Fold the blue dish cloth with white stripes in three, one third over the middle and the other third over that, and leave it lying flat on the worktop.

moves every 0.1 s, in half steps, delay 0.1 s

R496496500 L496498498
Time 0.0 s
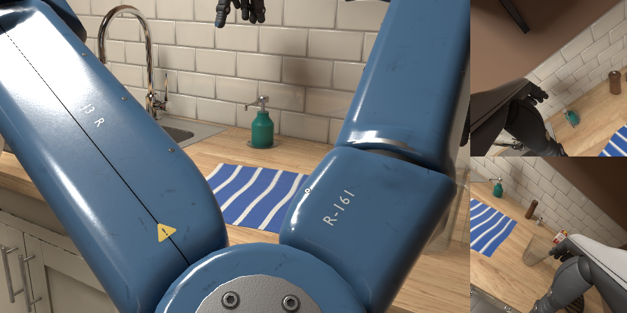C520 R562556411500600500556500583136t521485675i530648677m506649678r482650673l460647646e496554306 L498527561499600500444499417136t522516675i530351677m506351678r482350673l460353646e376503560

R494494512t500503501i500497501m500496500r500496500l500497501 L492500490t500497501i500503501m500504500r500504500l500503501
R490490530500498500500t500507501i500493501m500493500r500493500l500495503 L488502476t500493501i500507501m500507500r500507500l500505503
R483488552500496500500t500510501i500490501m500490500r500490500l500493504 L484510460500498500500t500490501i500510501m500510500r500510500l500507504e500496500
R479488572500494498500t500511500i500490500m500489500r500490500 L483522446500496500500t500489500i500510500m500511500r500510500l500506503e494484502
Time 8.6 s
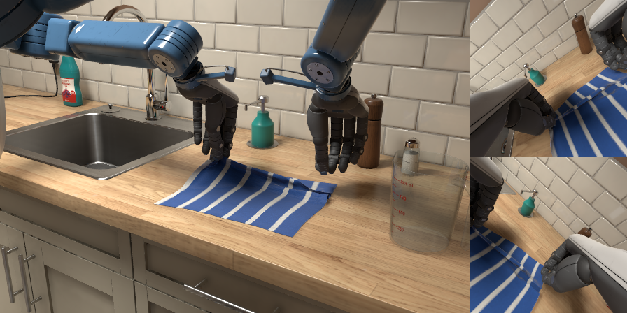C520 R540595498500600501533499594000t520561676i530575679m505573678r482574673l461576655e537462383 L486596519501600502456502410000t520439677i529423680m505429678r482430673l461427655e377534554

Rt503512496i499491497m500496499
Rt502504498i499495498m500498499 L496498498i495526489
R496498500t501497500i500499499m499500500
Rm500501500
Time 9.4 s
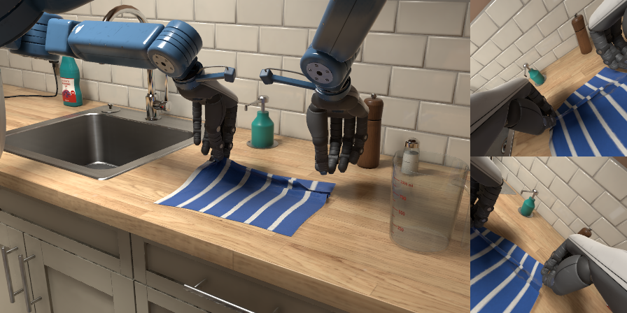C520 R540595498501600501533499594000t520560675i530575679m506573678r482574673l461576655e537462383 L485596519501600502456502410000t523439677i531423680m506428679r482430673l461427655e377534554

Rt501502500
hold
Rt501502500l499501500
R492500500500498500500t501495500i500506500m500506500r500506500l499507501 L496498498500504500500
R486502500500496500500t501482501i501517501m500513500r500515500l499514501 L496498498500508500500
R482504502500492500500t501473501i501521501m499528503r500520500l499521500 L496496500500510500500e494490506
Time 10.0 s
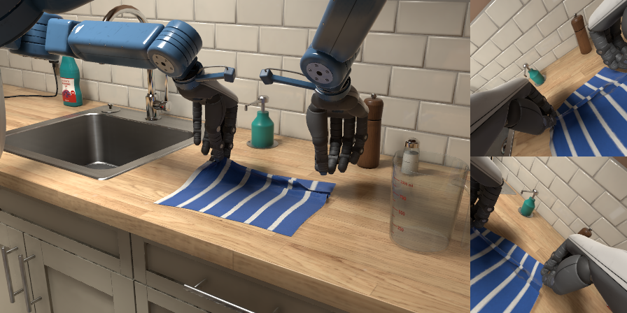C520 R540596498500600501533499594000t519559675i530575679m505574678r482575673l461578655e537462384 L485596519501600502455502411000t523439677i531423680m507428679r482430673l461427655e376534555

R480506502500492500500i500521500m500519500r500513499l500516499 L498496500500510500500
R478508502500492500500i499512499m501512499r500512500l501511499 L498496500500512498500
R476510500500492500500i499505499m501503498l501506500 L496498500500512498500
R478506502500490500500 L496498502500512500500
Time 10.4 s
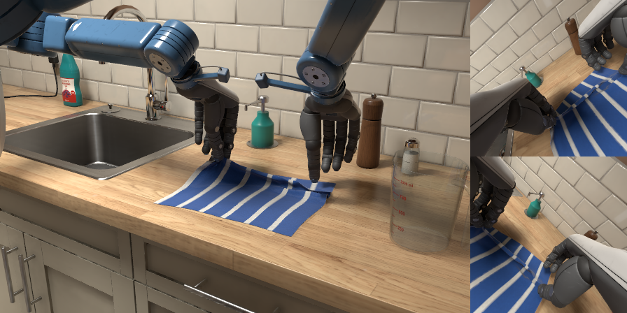C520 R536597499500600501527499596043t520534676i531599679m505597678r482594672l460599655e537463385 L485596519501600502448502415000t523439677i531423680m507428679r482430673l461427655e375533556

R478506502500492500500t501500500r500502500l500502500 L498498500500510500500i496528488
R482506500500494500500t501501500 L498496498
R484508500500494500500
R490512500
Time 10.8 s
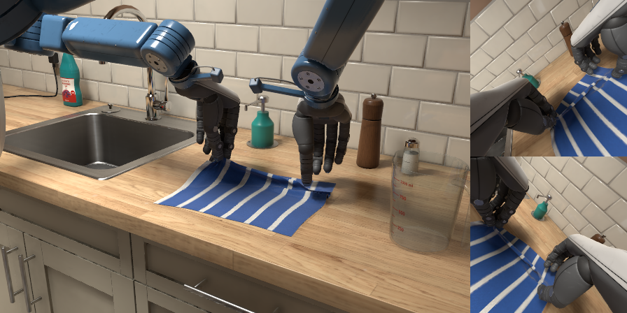C520 R532599499500600501522499598046t521533676i530600678m506599678r482600673l461603655e538464386 L485596519501600502442502419000t523439677i532423680m507428679r482430673l461427655e373532557

R494518500
R498522498
R498524498
R498520498
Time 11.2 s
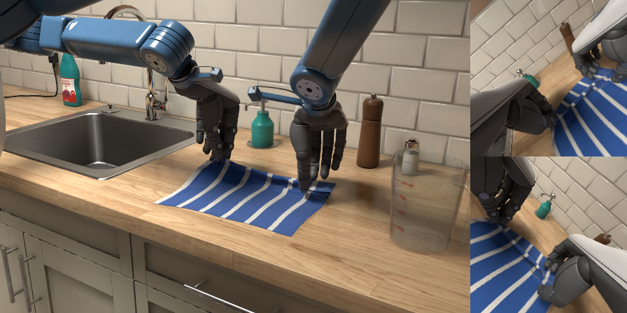C520 R531603499500600501520499598045t521533676i530600678m506599678r482600673l461603655e539468387 L485596519501600502442502419000t523438677i532423680m507428679r482430673l461427655e373532557

R498516500
R498508500502500500500
hold
hold
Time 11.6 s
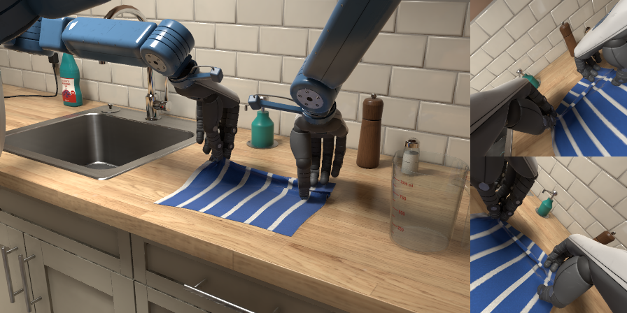C520 R531607499500600501520499598045t521533676i530600678m506599678r482600673l461603655e540471387 L485596519501600502442502419000t523438677i532423680m507428679r482430673l461427655e373532557

R498504498
Rt501501501
Ri499499500 L498498500
hold
L500498500
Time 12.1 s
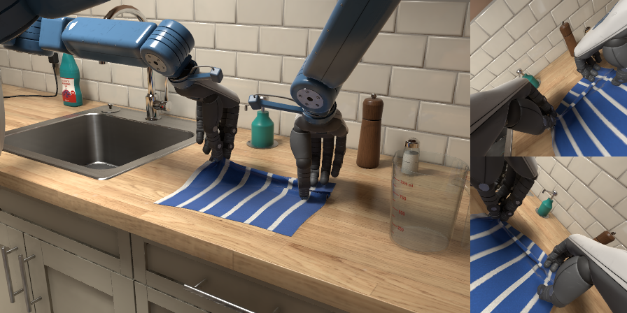C520 R531607499500600501520499598045t521533677i530599678m506599678r482600673l461603655e540471387 L485596519501600502442502418000t523438677i532423680m507428679r482430673l461427655e373532557

hold
L498498500
Rt501501500
hold
Rt500505500i501495500m500497500r500497500l500496500
R498504498t500506500i501494500m500495500r500495500l500495500
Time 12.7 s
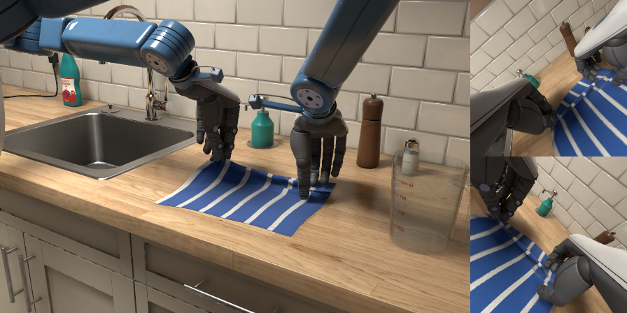C520 R532607499500600501520499598044t521534677i529599678m506599678r482600673l461603655e540471388 L485596519501600502442502419000t523438677i532423680m507428679r482430673l461427655e373532557

Ri500494500l500495500
Rt500506499i500494499m500495500r500495500l500495500
R496504498t500506499i500494499m500495500r500495500l500495500
R496502498504500498500t500506500i500494500m500495500r500495500l500495500
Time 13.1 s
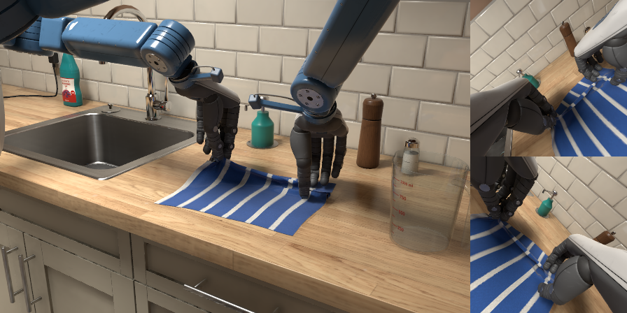C520 R532607499500600501520499598034t521538677i530592678m506594678r482595673l461597655e540471388 L485596519501600502442502419000t523438677i532423680m507428679r482430673l461427655e373532557

Rm500495500r500495500l500495500
Rt501504500i500496500m500495500r500495500l500495500
Rt501505500i500495500m500495500r500495500l501495500
R498504500504500498500t501506500i500495500m500495500r500495500l501495500
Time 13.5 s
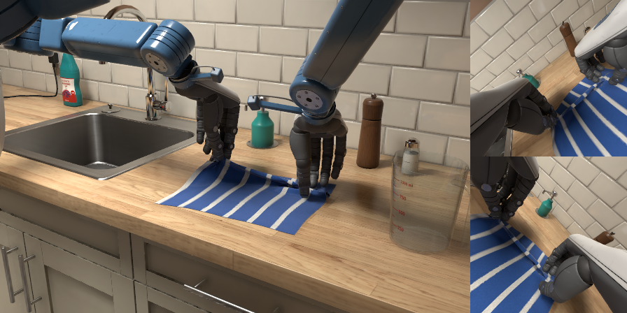C520 R531606499501600502520498598023t521542677i530585678m506588678r482588673l460590655e540472386 L485596519501600502442502419000t523438677i532423680m507428679r482430673l461427655e373532557

Rt500506500i500495500m500495500r500495500l500495500
Rt500506500i500494500m500495500r500495500l500495500 L498498500
R498504498504500498500t500507500i500495500m500495500r500495500l500495500
Rt500507500i500494500m500495500r500495500l500495500
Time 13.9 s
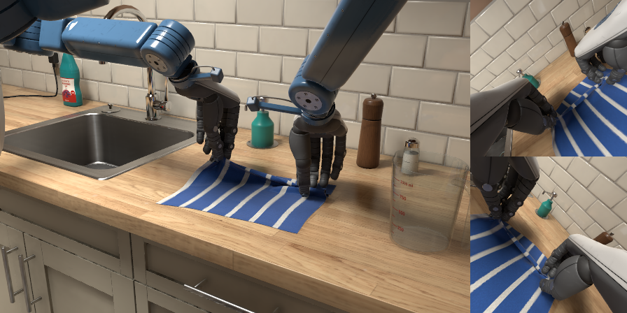C520 R531606499501600503520497598012t521547677i530579678m506581678r482582673l461584655e541474385 L485596519501600502442502419000t523438677i532423680m507428679r482430673l461427655e373532557

R498504496504500500500t500507500i500494500m500495500r500495500l500495500
Rt500507499i500494499m500495500r500495500l500495500
Rt501508499i500494499m500495500r500495500l500495500
Rt501504499m500495500r500495500l500495500
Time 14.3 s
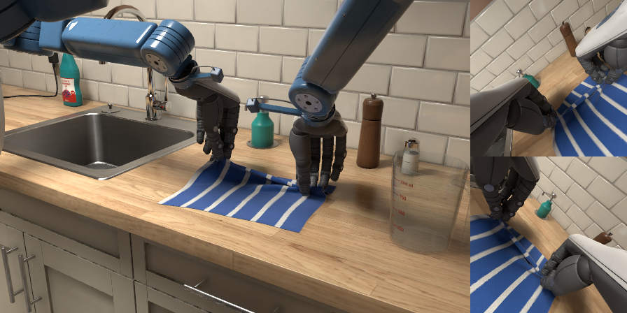C520 R531606499501600505519495598000t521553678i530574679m506575678r482575673l461578655e541475382 L485596519501600502442502419000t523438677i532423680m507428679r482430673l461427655e373532557

Rt501510497i499494498m500498499r500496500
Rt503526491i498485495m500494497
Rt505540483i497478491m501491495
R498500500498500500500t506544480i497475489m501490494
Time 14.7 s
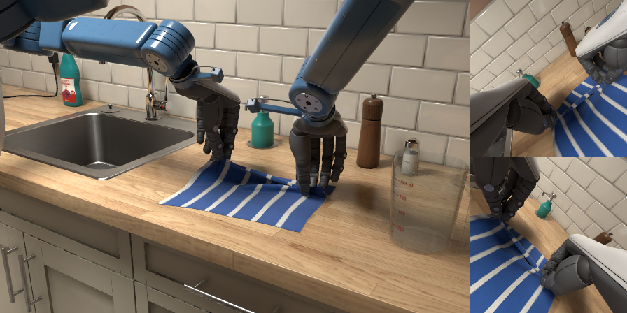C520 R531606499501600505519495598000t521554678i530573679m506572678r482571673l461573655e541476382 L485596519501600502442502419000t523438677i532423680m507428679r482430673l461427655e373532557

R500492502494500502500
R502478504
R502462504498500500500
R500452502 L496496498
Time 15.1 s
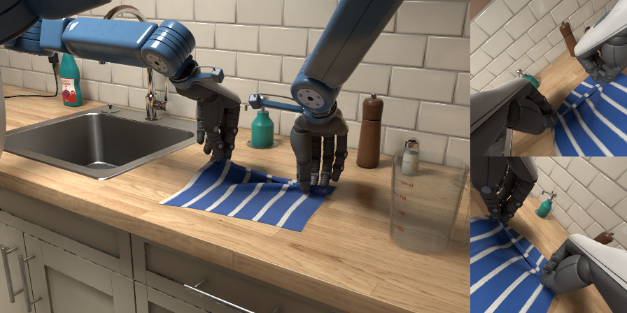C520 R532605500500600502519498598000t521556677i531573679m506571677r482570673l461573655e540471386 L486597520501600501442502418000t523438677i532423680m507428679r482430673l461427655e373532557

R500448504
R500458504m501490495
hold
hold
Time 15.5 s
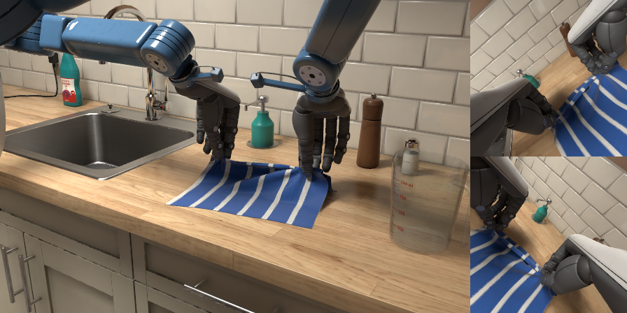C520 R533596500500600502519498598000t521556677i531573679m506572677r482570673l461573655e537461386 L485596519501600502442502419000t523438677i532423680m507428679r482430673l461427655e373532557

R498500498
hold
hold
hold
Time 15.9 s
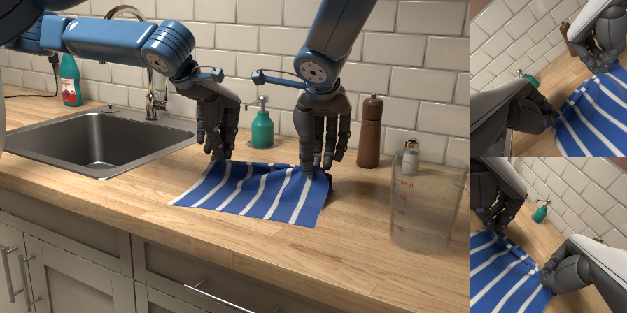C520 R533595500500600502519498598000t521556677i531573679m506572677r482570673l461573655e536460387 L486596519501600501442502419000t523438677i532423680m507428679r482430673l461427655e373532557

R502476512 L502478512
R508454526 L508454526
R514432542 L514432540e500456512
R515426546 L513428544
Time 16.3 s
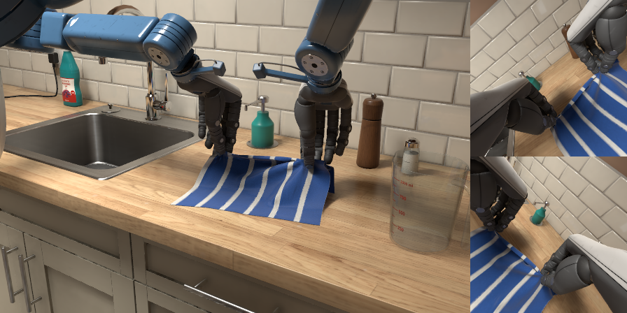C520 R534591503500600502519498598000t521556677i531573679m506572677r482570673l461573655e534455390 L487592522501600502442502418000t523438677i532423680m507428679r483430673l461427655e372530558

R512442536 L512442536
R506466522 L506468520
R504482510 L504482510
R506482510 L504482510
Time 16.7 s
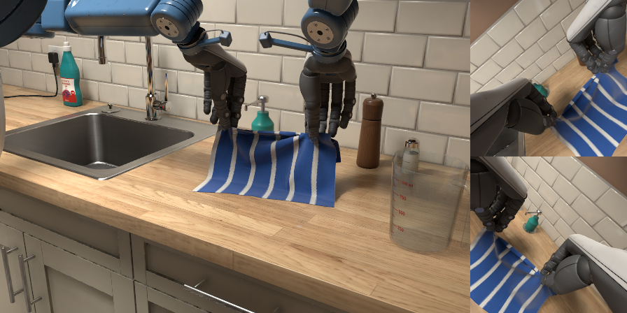C520 R537580511500600502519498598000t521556677i531573679m506572677r482570673l461573655e524440403 L489581530501600501442501419000t523438677i532423680m507428679r482430673l461427655e372523560

R504480510e480482538 L504480512
R500480512e484488532 L502480514
R500480514e494498520 L500480512
R502482514e506510504 L502480512
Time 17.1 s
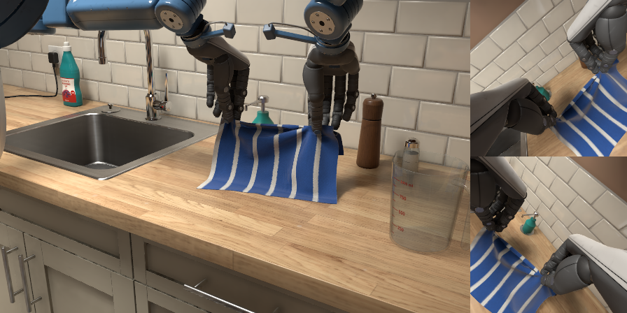C520 R538576513500600502519498598000t521556677i531573679m506572677r482570673l461573655e521435406 L491577532501600501442502419000t523438677i532423680m507428679r482430673l461427655e372521560

R504476516e522526486 L506472518
R508456532e549560455 L512452532
R512434536e557574439 L514434538
R504430508e535546442 L504432512
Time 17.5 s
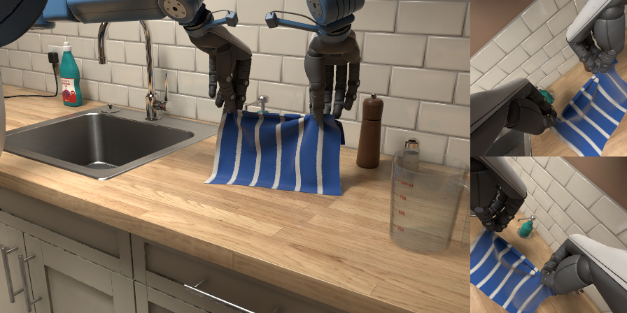C520 R540570519501600502519498598000t521556677i531573679m506572677r482570673l461573655e525440402 L493571537501600501442502418000t523438677i532423680m507428679r482430673l461427655e372517561

R488450476e511512454 L488452478
R471496450e506508460 L473498448
R465540436500500500500e512520466 L467540434
R467564430e520536464 L467564430
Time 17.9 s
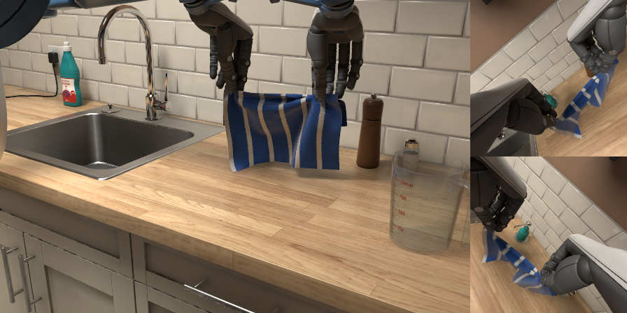C520 R539561515501600502520498598000t521556677i531573679m506572677r482570673l461573655e528443389 L492562534501600501442502418000t523438677i532423680m507428679r482430673l461427655e373513561

R469568432 L471568432
R469566432 L471568432e508540490
R467564430 L469564430e514536486
R465564430 L467562430
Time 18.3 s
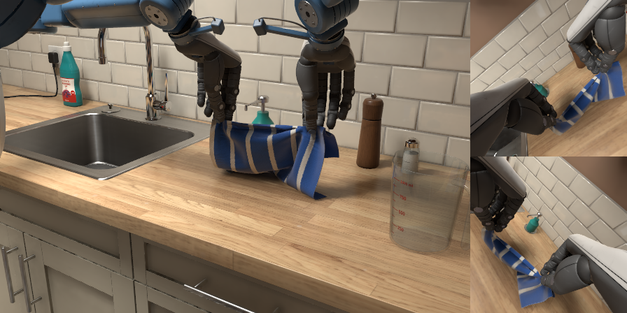C520 R533575501501600502520498598000t521556677i531573679m506572677r482570673l461573655e533452377 L486577520502600502442502418000t523438677i532423680m507428679r482430673l461427655e374521559

R465564432 L467562430
R467564434 L469566434
R469562438 L471564438
R473556444 L475554444e514534482
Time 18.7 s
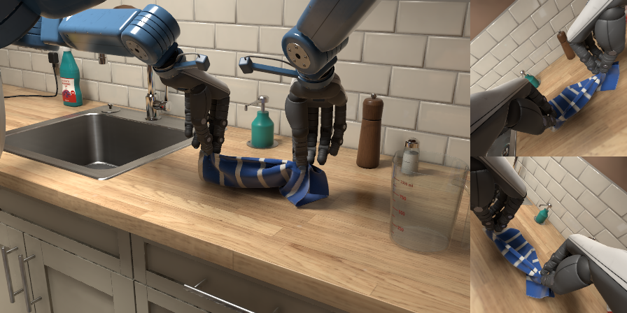C520 R527589486501600502520498598000t521556677i531573679m506572677r482570673l461573655e537469362 L479590505502600502442503418000t523438677i532423680m507428679r482430673l461427655e377531556

R477544452 L477544452
R480530462 L480530464
R484518474 L486520474
R490508488 L492506488
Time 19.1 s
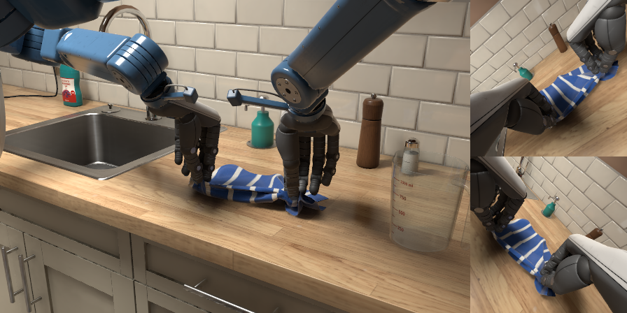C520 R522599476501600502520498598000t521556677i531573679m506572677r482570673l461573655e537481352 L475601495501600502442502418000t523438677i532423680m507428679r482430673l461427655e379538552

hold
R498498500
L498498500
hold
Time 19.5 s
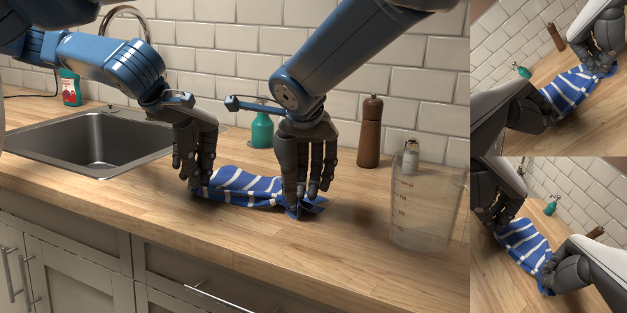C520 R521601474500600502520498598000t521556677i531573679m506572677r482570673l461573655e537482351 L474602493501600502442502419000t523438677i532423680m507428679r482430673l461427655e380539551

Rt505540482i497476490m500491496r500501500l500501500
R498498498t503523490i498493497m499502498r499509501l499509501
R498500498t502495497i500512499m499518500r499524502l499516501
Rt502479500i502522500m500527502r500526500l500526500
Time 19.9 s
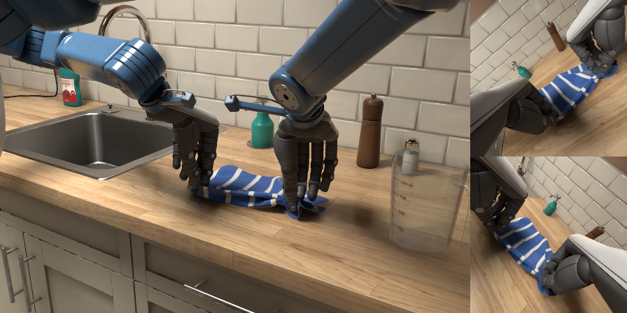C520 R522601474500600501520499598000t519556677i528574679m506572677r482572673l460575655e537482351 L474602493501600502442502419000t523438677i532423680m507428679r482430673l461427655e380539551

R498494500500502500500t502474501i501522500m501523501r501519500l501519499
R498484498500504500500t500480502i500516499r501508498l501513499
R502474496500506500500t500494500i500505499m500502499r500503499
R514468490500510500500
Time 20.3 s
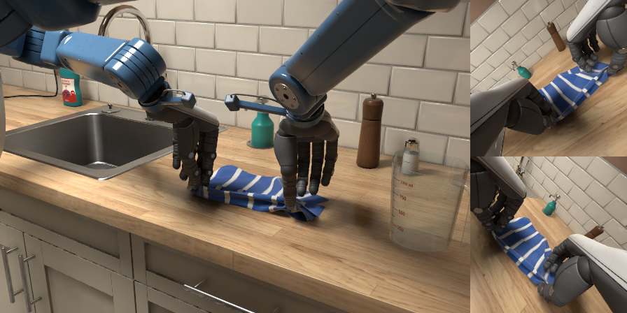C520 R522600474500600501521499598042t522535676i530598679m506599678r482598673l461600655e537483350 L474602493501600502442502419000t523438677i532423680m507428679r482430673l461427655e380539551

R524470486500512500500
R532478482500512500500
R530488484500510498500
R524498488498510498500
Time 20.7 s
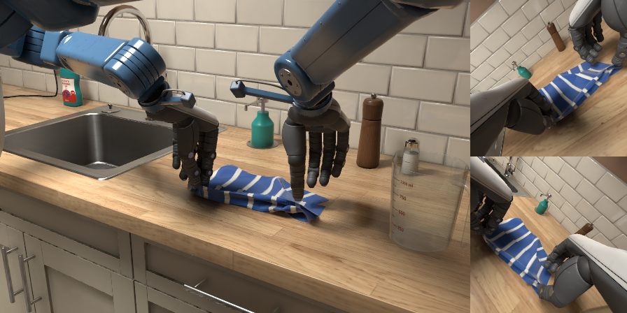C520 R527595472500600502528498596043t522534676i530598678m506598677r482599673l461602655e535484343 L474602493501600502442502419000t523438677i532423680m507428679r482430673l461427655e380539551

R516502492498506500500
R506500496
L496498500
R496496498500500498500
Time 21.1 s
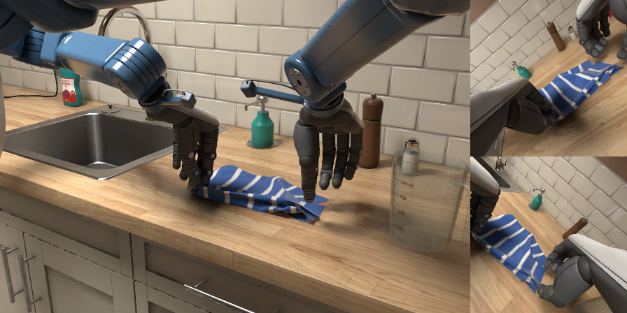C520 R531595470500600501533499594043t522534676i530598678m506598677r482599673l461602655e534485341 L474602493501600502442502419000t523438677i532423680m507428679r482430673l461427655e380539551

hold
hold
R486506490
R476514482
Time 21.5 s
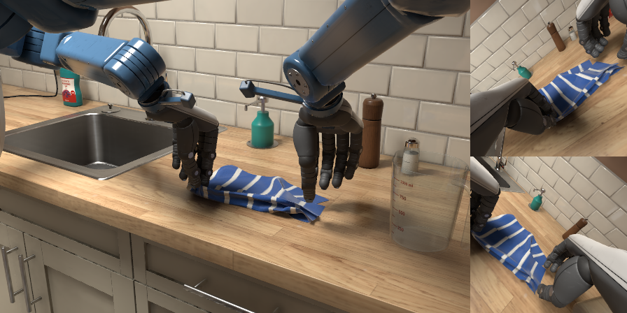C520 R531595470501600502533498594043t522534676i530598678m506598677r482599673l461602655e534486340 L474602493501600502442502419000t523438677i532423680m507428679r482430673l461427655e380539551

R476528480
R484538484
R488540492
R494534496
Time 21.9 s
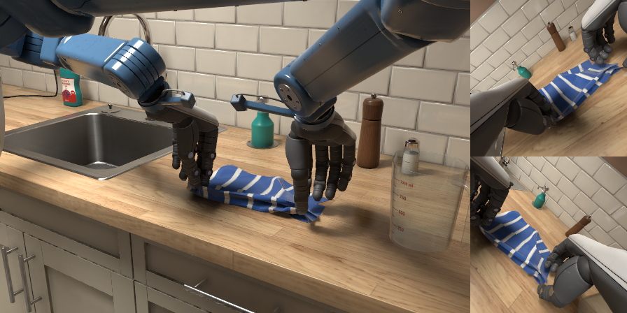C520 R527601467501600502533498594043t522534676i530598678m506598677r482599673l461602655e534491338 L474602493501600502442502419000t523438677i532423680m507428679r482430673l461427655e380539551

R496522498
R496514498
hold
hold
